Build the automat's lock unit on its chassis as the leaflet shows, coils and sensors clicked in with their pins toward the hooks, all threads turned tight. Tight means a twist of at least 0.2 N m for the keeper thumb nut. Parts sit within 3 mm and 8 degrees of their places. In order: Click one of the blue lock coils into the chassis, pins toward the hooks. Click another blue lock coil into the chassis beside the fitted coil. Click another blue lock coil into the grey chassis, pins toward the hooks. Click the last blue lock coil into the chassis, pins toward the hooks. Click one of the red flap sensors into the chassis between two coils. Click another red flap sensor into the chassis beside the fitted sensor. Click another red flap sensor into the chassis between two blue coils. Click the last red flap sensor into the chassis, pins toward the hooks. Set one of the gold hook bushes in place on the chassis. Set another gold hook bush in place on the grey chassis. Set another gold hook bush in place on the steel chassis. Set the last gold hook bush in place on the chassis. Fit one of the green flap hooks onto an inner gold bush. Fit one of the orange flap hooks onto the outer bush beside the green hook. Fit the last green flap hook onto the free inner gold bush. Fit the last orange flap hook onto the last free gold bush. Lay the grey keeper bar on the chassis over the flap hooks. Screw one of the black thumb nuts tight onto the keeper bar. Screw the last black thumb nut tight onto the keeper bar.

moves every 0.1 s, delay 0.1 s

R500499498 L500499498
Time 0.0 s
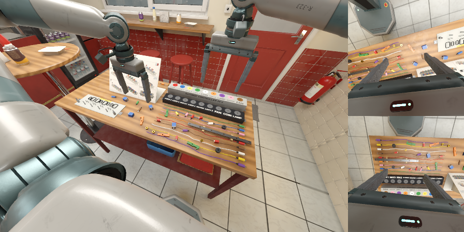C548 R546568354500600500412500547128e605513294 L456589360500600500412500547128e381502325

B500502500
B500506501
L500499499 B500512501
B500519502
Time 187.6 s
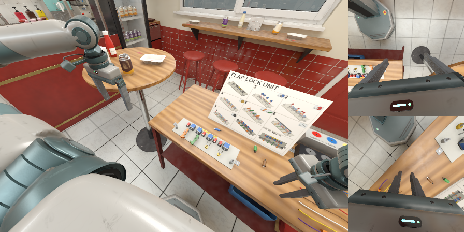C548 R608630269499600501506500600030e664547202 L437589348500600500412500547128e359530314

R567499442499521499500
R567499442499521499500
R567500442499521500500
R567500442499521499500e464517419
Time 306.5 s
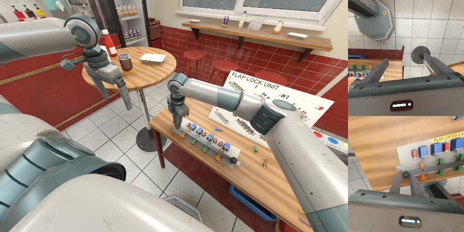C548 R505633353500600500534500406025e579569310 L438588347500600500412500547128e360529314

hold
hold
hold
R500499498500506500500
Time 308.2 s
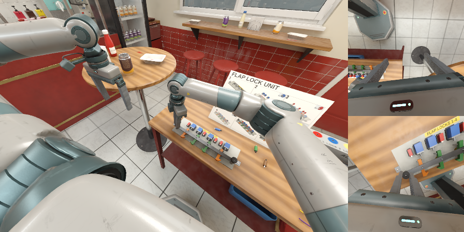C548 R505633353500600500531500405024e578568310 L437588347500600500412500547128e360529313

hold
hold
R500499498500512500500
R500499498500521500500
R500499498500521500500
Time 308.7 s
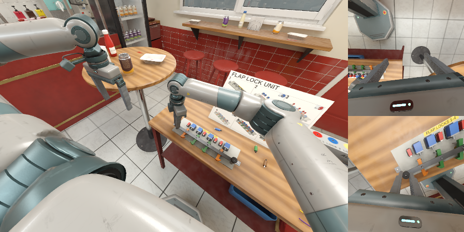C548 R505633353500600500526500404024e578568310 L437588347500600500412500547128e360529314

hold
hold
hold
hold
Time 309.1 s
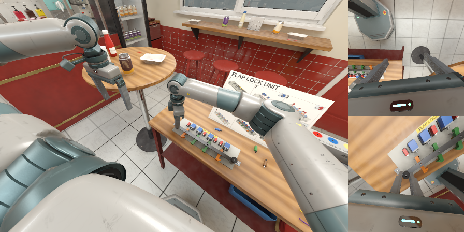C548 R505633353500600500513500401024e578569310 L437588347500600500412500547128e360529314

hold
R501499498500502500510
hold
hold
hold
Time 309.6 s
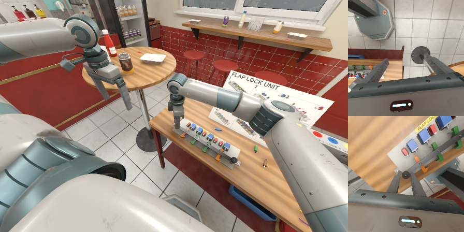C548 R505633353500600500511500401034e578569310 L437588347500600500412500547128e360529314

hold
R500499499
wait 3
R500487499500498500500
R501474499500497500526
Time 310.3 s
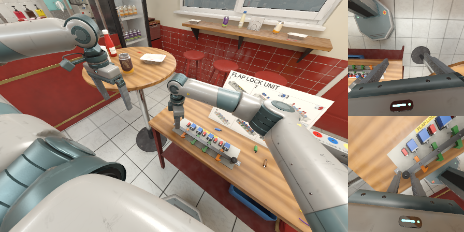C548 R505633353500600500511500401034e578569310 L437588347500600500412500547128e360529314

R501452499500494500500
R501436499500493500500
R500427498500492500500e499446504
R500429498500492500500e498445502
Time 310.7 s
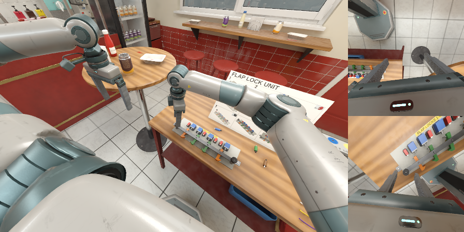C548 R505616353500600500518500402060e578558311 L437588347500600500412500547128e360529314

R500444497500494500500e499452500
R500462498500496500500e498466499
R500480498
R501491499500499500500
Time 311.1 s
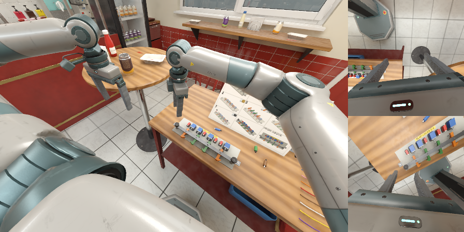C548 R505601353500600500523500403060e578544311 L437588348500600500412500547128e360529314

hold
hold
hold
hold
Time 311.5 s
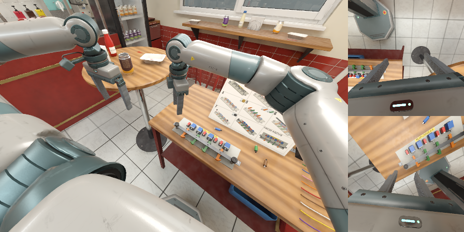C548 R505600353500600500524500403060e578543311 L437588347500600500412500547128e360528313

hold
hold
hold
hold
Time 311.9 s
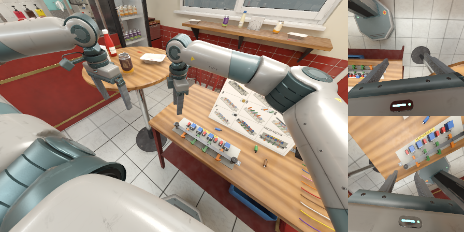C548 R505600353500600500524500403060e578543311 L437588347500600500412500547128e360528314

hold
hold
hold
hold
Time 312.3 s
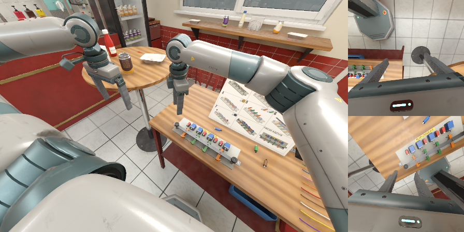C548 R505600353500600500524500403060e578543311 L437588347500600500412500547128e360528314

done
